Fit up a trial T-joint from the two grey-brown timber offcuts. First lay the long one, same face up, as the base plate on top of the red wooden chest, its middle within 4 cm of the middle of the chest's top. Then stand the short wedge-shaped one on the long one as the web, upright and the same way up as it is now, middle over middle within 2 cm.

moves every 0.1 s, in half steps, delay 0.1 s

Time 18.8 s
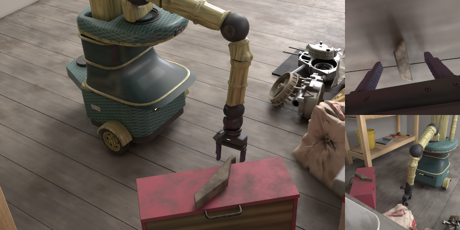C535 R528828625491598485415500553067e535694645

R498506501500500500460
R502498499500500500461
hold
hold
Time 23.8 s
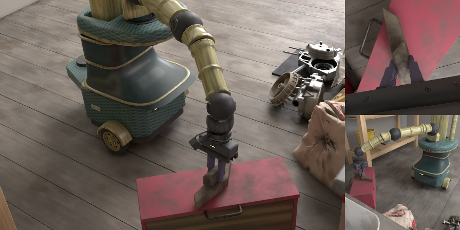C535 R510754528488599487426500567024e496670606

R502500499500500500531
hold
hold
R496498501
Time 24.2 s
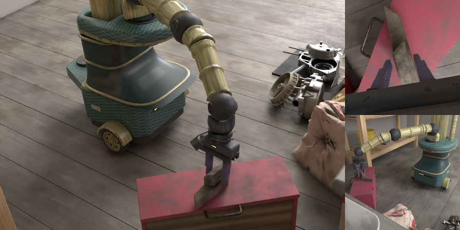C535 R511754527488599487426500567055e496671606

hold
hold
hold
R500480500500500500540
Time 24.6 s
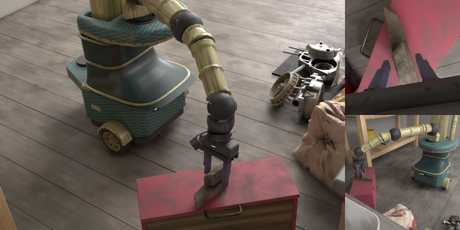C535 R510754527488599487426500567055e496670606

R501458502500500500540
R501432508498500501540
R499420517
R501408527500500500500
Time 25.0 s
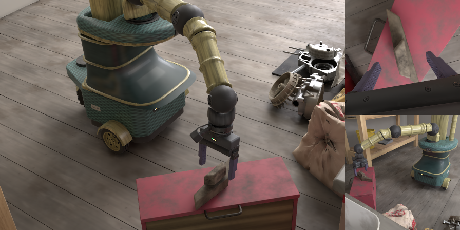C535 R511743529488598487426500567109e499656608

R503416539
R504426543
R506440544
R505458539
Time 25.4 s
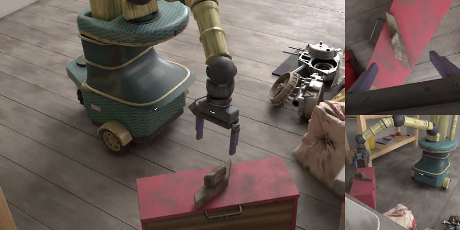C535 R511726537489598487426500567109e502637616

R504470530
R502484518
R502494506
R498500501
